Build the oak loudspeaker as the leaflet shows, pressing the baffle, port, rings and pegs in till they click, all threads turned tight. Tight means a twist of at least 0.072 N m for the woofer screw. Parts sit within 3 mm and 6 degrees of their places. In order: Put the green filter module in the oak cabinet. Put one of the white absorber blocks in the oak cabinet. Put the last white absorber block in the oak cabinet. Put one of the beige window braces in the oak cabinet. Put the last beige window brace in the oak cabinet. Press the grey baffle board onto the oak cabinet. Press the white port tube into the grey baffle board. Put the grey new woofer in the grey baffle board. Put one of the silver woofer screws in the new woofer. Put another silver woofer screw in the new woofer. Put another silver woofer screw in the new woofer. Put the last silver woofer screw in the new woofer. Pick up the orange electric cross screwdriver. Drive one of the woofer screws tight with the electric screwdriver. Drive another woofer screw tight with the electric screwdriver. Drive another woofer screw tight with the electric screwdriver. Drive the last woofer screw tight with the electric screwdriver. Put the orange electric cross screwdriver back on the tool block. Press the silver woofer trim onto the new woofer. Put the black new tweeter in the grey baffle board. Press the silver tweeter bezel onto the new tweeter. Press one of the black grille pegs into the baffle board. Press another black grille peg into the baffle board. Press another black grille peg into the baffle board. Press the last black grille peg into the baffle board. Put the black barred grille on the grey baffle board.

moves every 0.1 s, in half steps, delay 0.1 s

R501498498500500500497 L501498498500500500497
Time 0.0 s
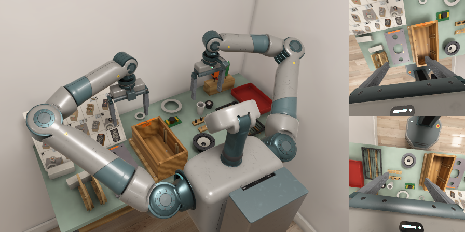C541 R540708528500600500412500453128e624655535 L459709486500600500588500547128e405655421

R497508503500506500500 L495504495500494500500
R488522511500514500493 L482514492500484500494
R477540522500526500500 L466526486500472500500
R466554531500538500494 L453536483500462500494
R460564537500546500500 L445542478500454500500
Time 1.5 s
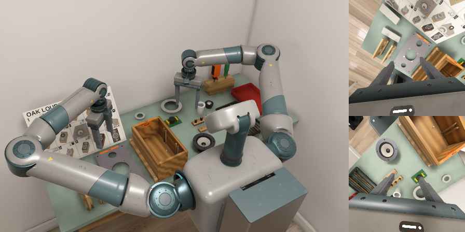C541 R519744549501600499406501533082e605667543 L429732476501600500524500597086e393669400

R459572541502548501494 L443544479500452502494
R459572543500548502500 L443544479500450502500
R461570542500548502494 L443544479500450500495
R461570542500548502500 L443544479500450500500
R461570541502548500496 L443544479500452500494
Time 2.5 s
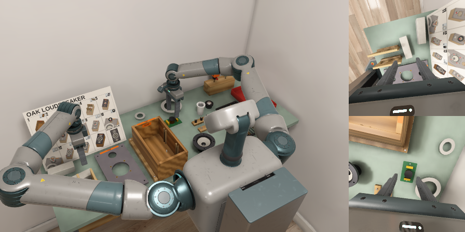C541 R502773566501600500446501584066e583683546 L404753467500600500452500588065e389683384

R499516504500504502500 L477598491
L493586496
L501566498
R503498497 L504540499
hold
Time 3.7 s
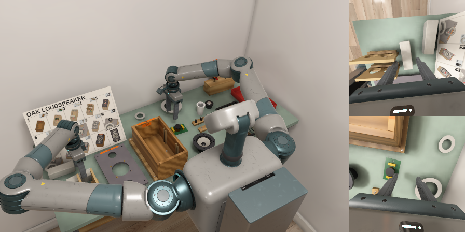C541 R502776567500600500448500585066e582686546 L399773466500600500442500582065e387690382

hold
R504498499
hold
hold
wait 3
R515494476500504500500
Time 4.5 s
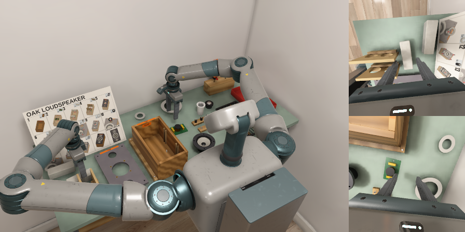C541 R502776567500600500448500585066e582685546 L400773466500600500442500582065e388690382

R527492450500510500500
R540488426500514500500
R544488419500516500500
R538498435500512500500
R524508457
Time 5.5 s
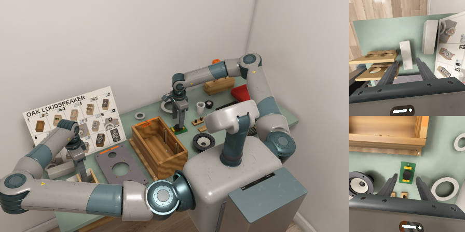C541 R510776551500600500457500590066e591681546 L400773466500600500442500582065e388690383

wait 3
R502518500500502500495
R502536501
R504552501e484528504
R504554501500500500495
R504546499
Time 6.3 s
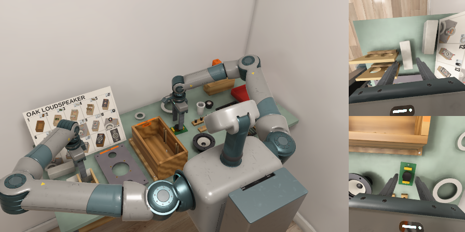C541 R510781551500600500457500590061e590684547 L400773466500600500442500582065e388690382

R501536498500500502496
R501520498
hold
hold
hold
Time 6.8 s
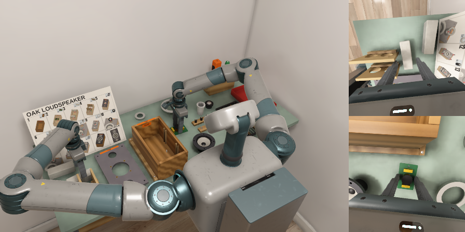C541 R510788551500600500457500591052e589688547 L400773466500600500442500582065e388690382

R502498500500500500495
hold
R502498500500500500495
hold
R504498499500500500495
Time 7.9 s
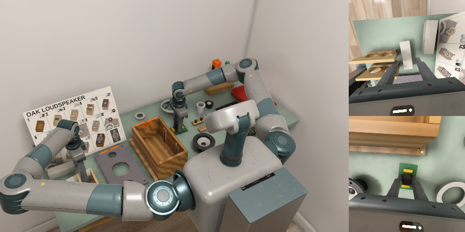C541 R510788551500600500457500590035e589688547 L400773466500600500442500582065e388690382

R502452500
R502420500
R501400498
R502380500
R501370498e511434485
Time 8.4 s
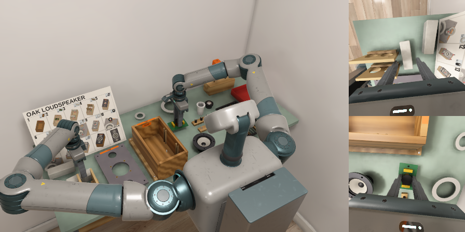C541 R510775551500600500457500590035e591682546 L400773466500600500442500582065e388690382

R499364494e506430482
R494370485500498500500e499430480
R481396455e483442480
R467428424500496500500e464454480
R454462396500494500500e446466480
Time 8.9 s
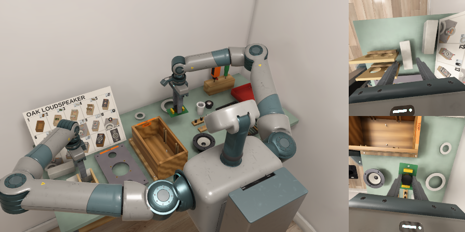C541 R508750547500600500457500590035e593668543 L400773466500600500442500582065e388690382

R445482384500494500500
R443494378500494500500
R443496376498494500500
R443498376498492500500
R444500380e415486471
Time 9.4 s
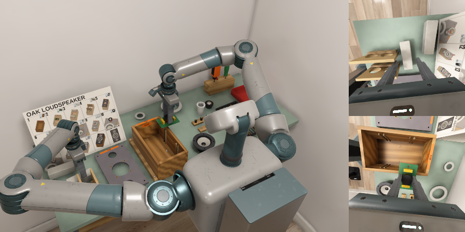C541 R495746522500600500453500588035e579661538 L399773466500600500442500582065e388690383

R452510396498494500500e421492472
R464522418
R479532449500496502500 L504498499
R494532477500498502500
R500522492
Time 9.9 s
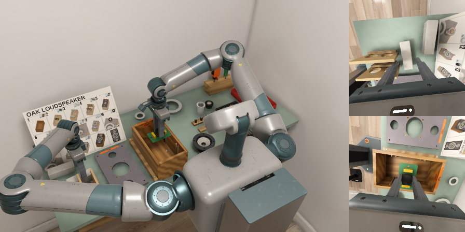C541 R486751504500600500449500586035e564659533 L400773466500600500442500582065e388690383

hold
hold
R502498500
hold
hold
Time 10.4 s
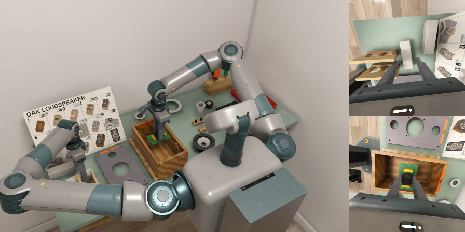C541 R486753504500600500449500586035e563661533 L400773466500600500442500582065e388690383

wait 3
R506522499
R506548501
R506578501
R504596501
R504604499e474564512
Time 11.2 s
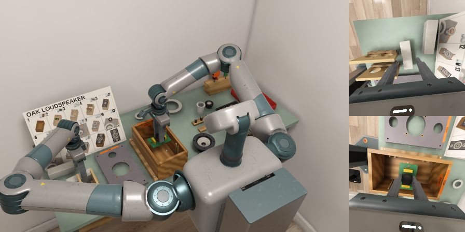C541 R487760504500600500449500586035e562665534 L400773466500600500442500582065e388690383

R503602497e473560509
R503582497e477550506
R503560497e483542504
R502538500e488528503
R502528500
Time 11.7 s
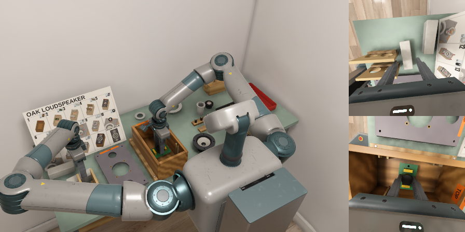C541 R487779504500600500449500586035e557676536 L400773466500600500442500582065e388690383

R502520500
R504518499
R504512499
hold
hold
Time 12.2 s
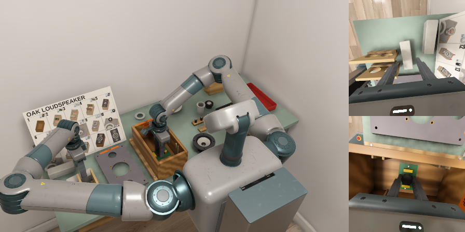C541 R487785504500600500449500586035e556680537 L400773466500600500442500582065e388690383

hold
R504500499500500500515
hold
hold
hold
R502484500
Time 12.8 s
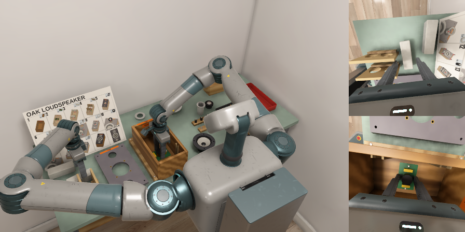C541 R487786504500600500449500586050e556680537 L400773466500600500442500582065e388690383

R502458500
R502424500
R502398500
R502380500e521432487
R502374500e523428484
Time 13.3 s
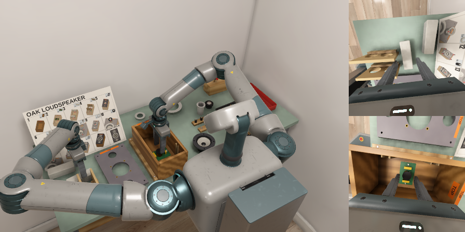C541 R487775504500600500449500586050e558674536 L400773466500600500442500582065e388690383

R511380510500502500503
R524396529500506500500
R543424559500510498505
R563454588500516498500
R575480605500518500505
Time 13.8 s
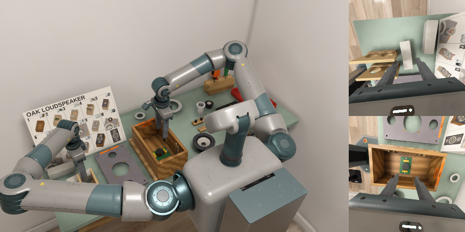C541 R491751510500600500453500588057e568661535 L400773466500600500442500582065e388690383

R581494614500520500500e595512526
R582502616500520500503e594514522
R582506616500522500500
R579512614500522500503
R579518614500522500500
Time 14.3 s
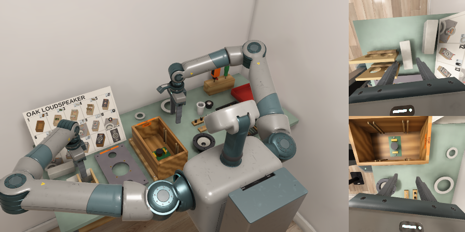C541 R508750535499600499467500594068e589663540 L400773466500600500442500582065e388690383

R579524614502520500500
R581528614502520500500e563532511
R581530612502520500504e556530509
R581532612502520500500e549532508
R579532612502520500500e543536508
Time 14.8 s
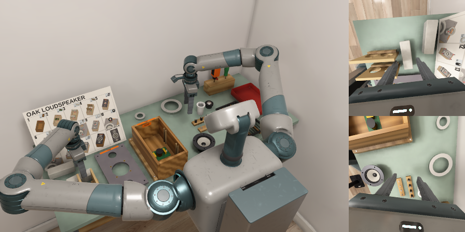C541 R524756559499600499482500598072e605669543 L400773466500600500442500582065e388690382

R579532612502522500500e537538507
R576530607500520500503e529538507
R569526598500518500500e520532505
R556524577502514500500
R537526549
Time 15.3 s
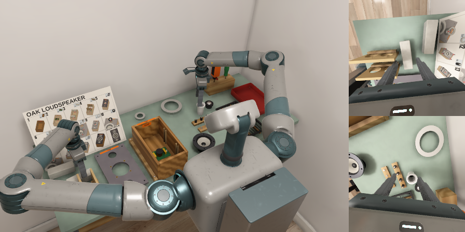C541 R540763583500600499496501600075e614677545 L400773466500600500442500582065e388690382

R518522524502504500500
R508514508
hold
hold
hold
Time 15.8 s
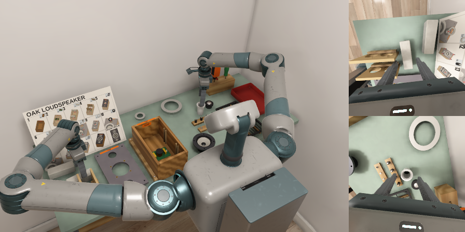C541 R543766587500600499499501600075e615680545 L400773466500600500442500582065e388690382

L502514500500500500497
L502530500
L500542500500500500497
L500542500
L501538498500500502497
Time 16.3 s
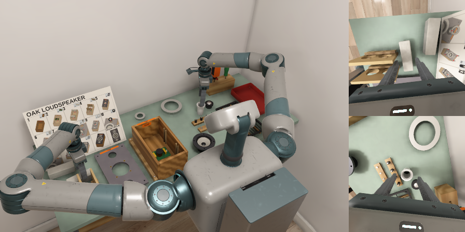C541 R543766587500600500499500600075e615680545 L400778466501600500442500582059e387692383

L501528498
L503518497
hold
hold
hold
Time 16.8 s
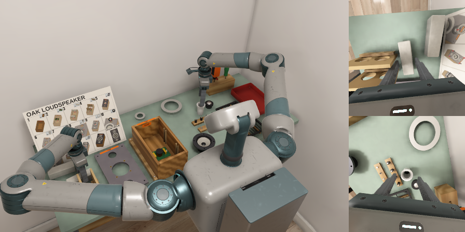C541 R543766587500600500499500600075e615680545 L400783466500600500442500582056e387694384

L502498500500500500497
hold
L502496500500500500497
hold
L501498498500500500497
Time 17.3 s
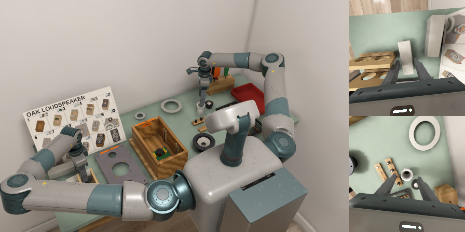C541 R543766587500600500499500600075e615680545 L400783466500600500442500582050e387694384

L501498498
L501498498500500500497
hold
L502498500500500500497
hold
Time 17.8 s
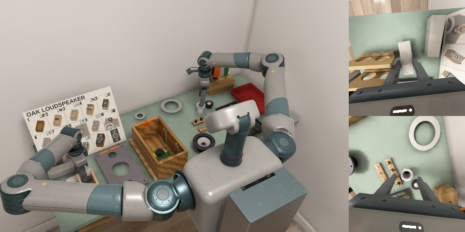C541 R543766587500600500499500600075e615680545 L400783466500600500442500582044e387694384

L502498500500500500497
hold
L501498498500500500497
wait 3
L502498500
L502494500
L502476500e501486504
L502450500e502478500
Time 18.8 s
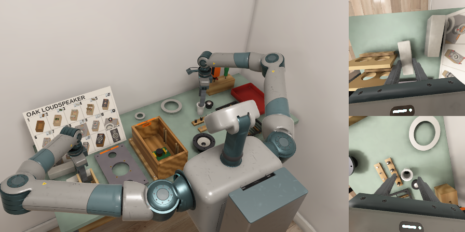C541 R543766587500600500499500600075e615680545 L400783466500600500442500582039e387694384

L502420500e503470495
L502398500e504466493
L502380500e505462497
L507370502e506458501
L527374518502500501500e508450517
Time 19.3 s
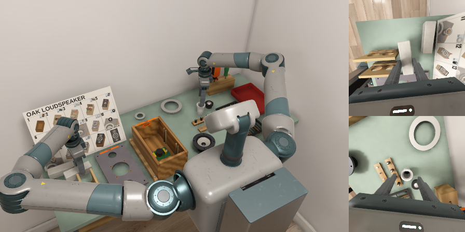C541 R543767587500600500499500600075e615680545 L400767466500600500442500582039e388688382

L552388535505502505500
L577418555508502506500
L595446569510504508500
L607468577512504507500e516458589
L612478580512504507500e520460598
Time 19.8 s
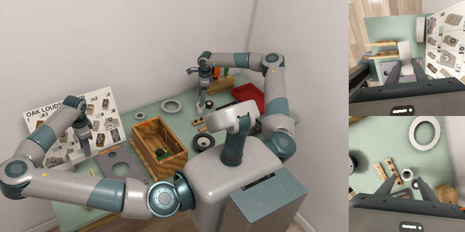C541 R543766587500600500499500600075e615680545 L411746474497600504443495582039e390678389

L612480580512502507500e527456602
L612482580512502507500e532458607
L613484582515504509500e539460610
L615486581515504509500e544464613
L615490581514504507500e550468613
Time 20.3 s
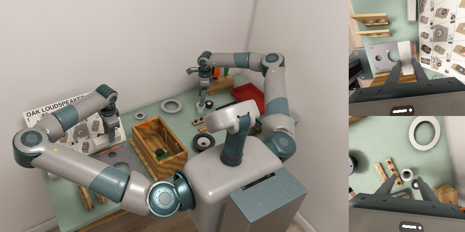C541 R543766587500600500499500600075e615679545 L434742492490599513446484582039e396668411

L612494580514504507500e559472615
L612496580514504507500e565476614
L612496580514504507500e573478614
L615496581512504505500e579484614
L612498578e582490610
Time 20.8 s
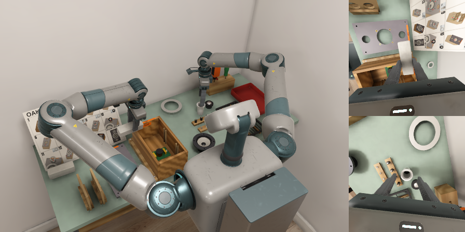C541 R544767587500600500499500600075e615679545 L456741508485596522449474582039e409661435

R500498498 L599508566e575500595
L579518553502502500500e562508575
L549528531
L522530515
L506522501
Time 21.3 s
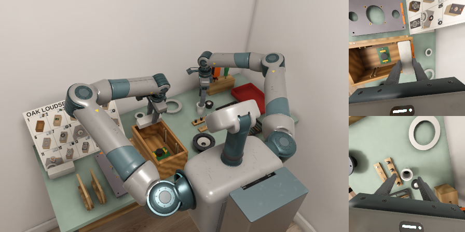C541 R544767588500600500499500600075e615680545 L478743523484595525451470582039e424660454

hold
L499502496
hold
hold
hold
hold
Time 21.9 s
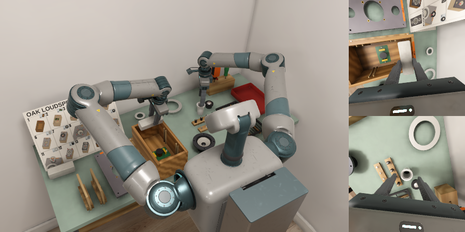C541 R544767588500600500499500600075e615680545 L479746524484595526451470582039e424662456

L497498495
L495498495
hold
hold
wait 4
L501520496
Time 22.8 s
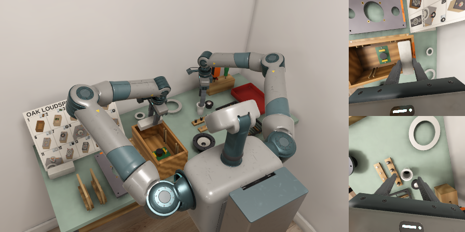C541 R544767588500600500499500600075e615680545 L478746524484595526451470582039e424662455

L503544495502502500500
L503572495
L501586498
L500596498
L499598496e500556525
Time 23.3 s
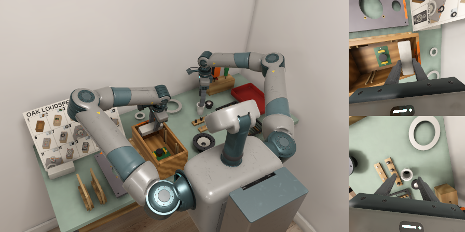C541 R544767588500600500499500600075e615680545 L479757524485595527452469582039e423668458

L499586496e501552522
L499570496
L500552498
L500536498
L500526498
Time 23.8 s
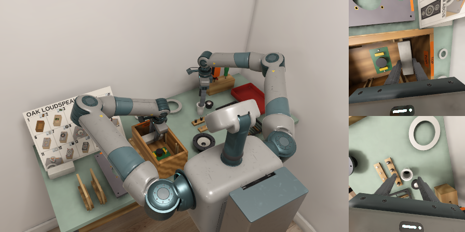C541 R544767588500600500499500600075e615679545 L479775523485595527452469582039e423679462

L499522496
hold
L500506498
hold
hold
hold
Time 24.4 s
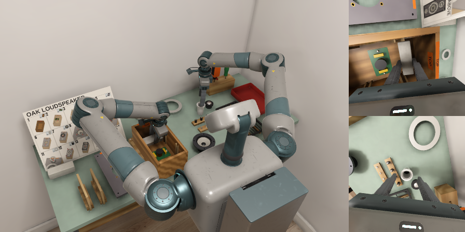C541 R544767587500600500499500600075e615679545 L479779523484595527452469582039e423682463

hold
hold
L500500498500500500508
hold
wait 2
L500494498
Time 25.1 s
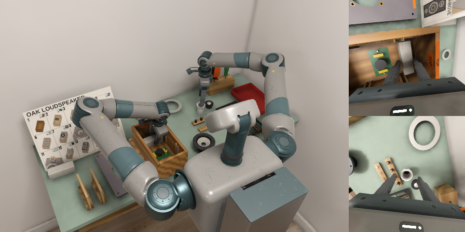C541 R544767588500600500499500600075e615679545 L479779524484595526452469582047e423682463

L500490498
L498488500
L498488500
L498488499
L500492498
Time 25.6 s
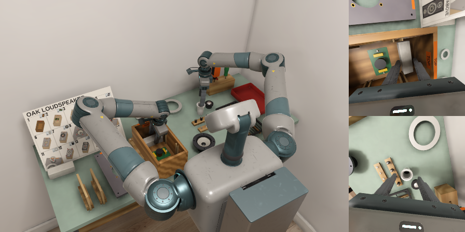C541 R544767588500600500499500600075e615679545 L479778524484595527452469582047e423681463

L498498499500500500497
L496506501
L495508505500500500497
L492506510
L492502510500500500497
